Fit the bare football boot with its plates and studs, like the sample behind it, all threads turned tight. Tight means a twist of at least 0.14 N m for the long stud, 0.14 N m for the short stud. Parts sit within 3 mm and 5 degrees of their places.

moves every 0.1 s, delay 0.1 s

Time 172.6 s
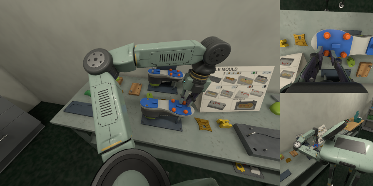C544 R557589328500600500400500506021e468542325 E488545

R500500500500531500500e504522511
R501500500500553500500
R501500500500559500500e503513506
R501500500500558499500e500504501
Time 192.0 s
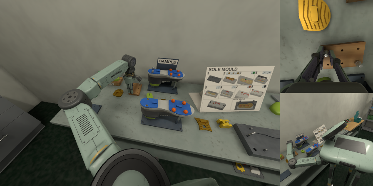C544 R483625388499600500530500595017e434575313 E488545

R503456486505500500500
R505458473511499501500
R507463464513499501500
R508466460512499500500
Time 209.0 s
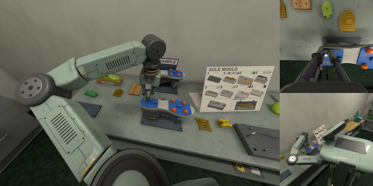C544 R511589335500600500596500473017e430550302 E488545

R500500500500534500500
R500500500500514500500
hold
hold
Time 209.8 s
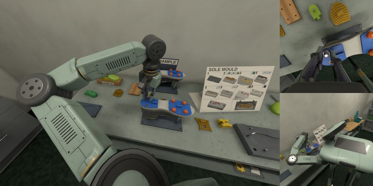C544 R511590335500600500594500465023e431545299 E488545

R500500500500442500500e501485491
R500499500500442500500e500497498
R500500500500442500500e500500500
R500500500500443500500e499500499
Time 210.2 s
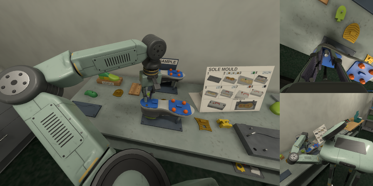C544 R511589335500600500588500547023e431541297 E488545

R500500500500444500500e499504502
R500500500500451500477e500499499
R500500500500490500500
R500500500500532500500
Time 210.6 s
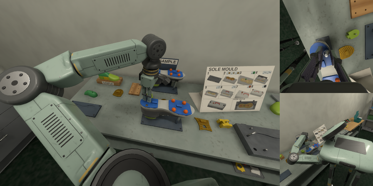C544 R511589335500600500538500592022e431541297 E488545

R500500500500553500500
R500500500500557500500e499521512
R500500500500557500500e500507504
R500500500500557500500e500500500
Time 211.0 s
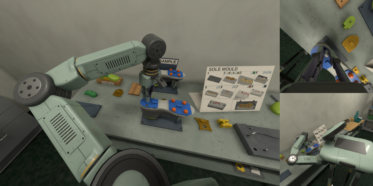C544 R511589335500600500589500545017e430550302 E488545

R500500500500557500500e500499499
R500500500500556500500e500503502
R500500500500557500500e500501501
R500500500500551500510e500503502
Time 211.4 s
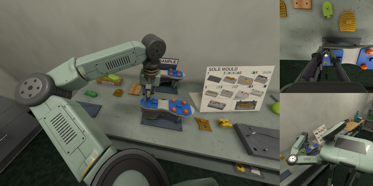C544 R511589335500600500597500475017e430550302 E488545

R500500500500511500506
R500500500500468500500
R500500500500447500500e501471483
R500500500500443500500e501478487
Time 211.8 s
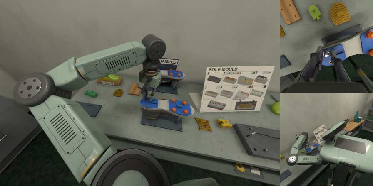C544 R512590335500600500590500456023e430548300 E488545

R500500500500444500500e501487492
R500500500500442499500e500497497
R500500500500443500500e499503501
R500500500500443500500e500502502
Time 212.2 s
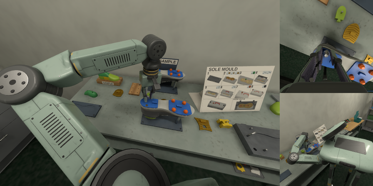C544 R511589335500600500588500547023e431541297 E488545

R500500500500443500500e500500500
R500500500500451500477e500500500
R500500500500489500500
R500500500500532500500
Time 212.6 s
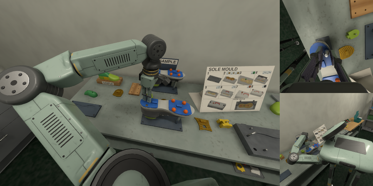C544 R511589335500600500535500594019e431543298 E488545

R500500500500553500500
R500500500500557500500e500518510
R500500500500557500500e499503501
R500500500499557500500e500501501
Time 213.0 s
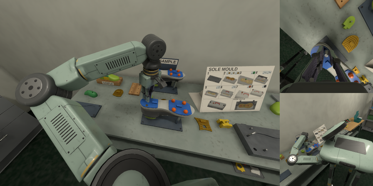C544 R511589335500600500589500545017e430549301 E488545

R500500500499557500500e500499500
R500500500500556500500e500497498
R500500500500558500500e499501500
R500500500500550500510
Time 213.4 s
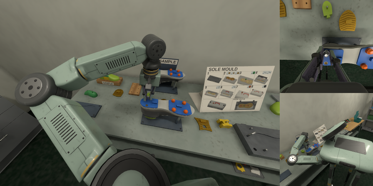C544 R511589335500600500596500474017e430549301 E488545

R500500500500511500506
R500500500500468500500e499483490
R500500500500447500500
R500499500500444500500
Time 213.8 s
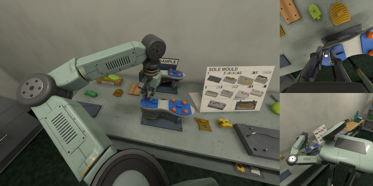C544 R511589335500600500594500465023e430546299 E488545

R500500500500442500500e501485491
R500500500500443500500e500496497
R500500500500443500500e499500499
R500500500500442500500e499500499
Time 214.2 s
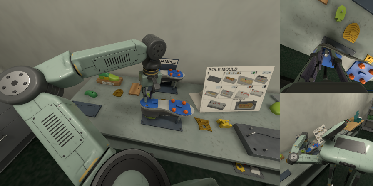C544 R511589335500600500588500547023e431541297 E488545

R500500500500444500500e500500500
R500500500500451500477e500499499
R500500500500489500500
R500500500500531500500
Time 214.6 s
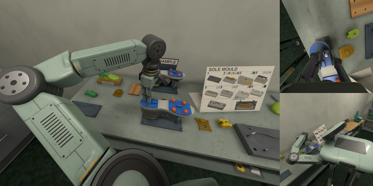C544 R511589335500600500536500593021e431542297 E488545

R500500500500553500500
R500500500500557500500e499516509
R500500500500557500500e500507504
R500500500500558500500e500503502
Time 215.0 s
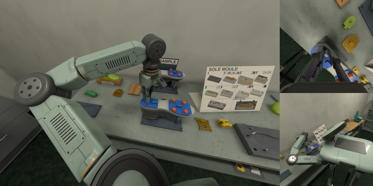C544 R511589335500600500589500545017e430549302 E488545

R500500500500557500500e499501500
R500500500500557500500e500498499
R500500500500556500500e500499499
R500500500500553500500e500507504
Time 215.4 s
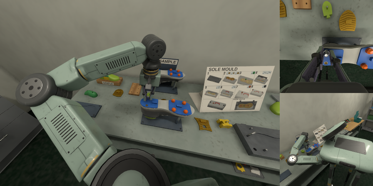C544 R511589335500600500596500473017e430550302 E488545

R500500500500535500500
hold
hold
hold
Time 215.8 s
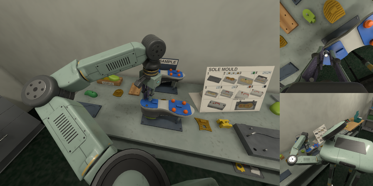C544 R511590335500600500571500430017e430552303 E488545

R500500500500477500510
R500500500500454500505
R500500500500444500500e501469482
R500500500500442500500e501472483
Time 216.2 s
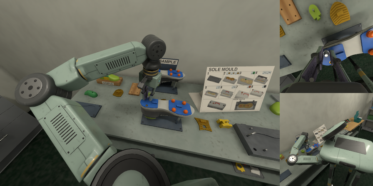C544 R511590335500600500590500456022e430548301 E488545

R500499500500442500500e501485491
R500500500500443499500e499501499
R500500501500443500500e499505502
R500500500500443500500e500499499
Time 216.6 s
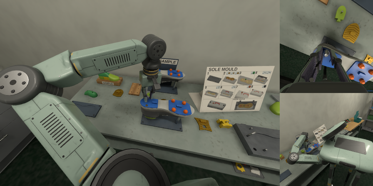C544 R511589335500600500593500538022e431541297 E488545

R500500500500443500500e500498499
R500500500500451500478e499502501
R500500500500489500500
R500500500500531500500
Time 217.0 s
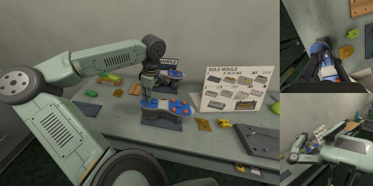C544 R511589335500600500536500593020e431543298 E488545

R500500500500553500500
R500500500500557500500e500516509
R500500500500556500500e500502501
R500500500500556500500e499503501
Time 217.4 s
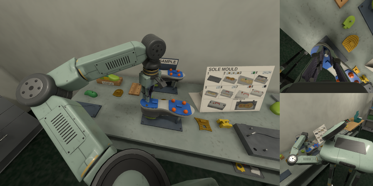C544 R511589335500600500589500545017e430549302 E488545

R500500500500558500500e500501501
R500500500500557500500e499497498
R500500500500558500500e500500500
R500500500500550500510
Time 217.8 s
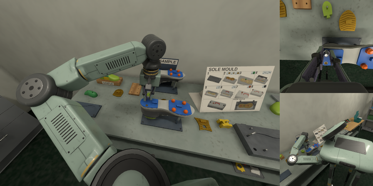C544 R511589335500600500596500474017e430550302 E488545

R500500500500511500505
R500500500500468500500e499483490
R500500500500447500500
R500500500500444500500
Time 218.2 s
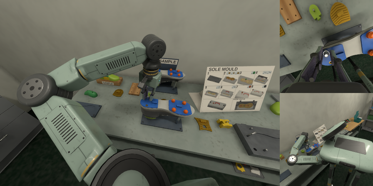C544 R511589335500600500590500457022e430549301 E488545

R500500500500444500500e501484490
R500499500500443500500e500496497
R500500500500442499500e500498498
R500500500500442499500e500499499
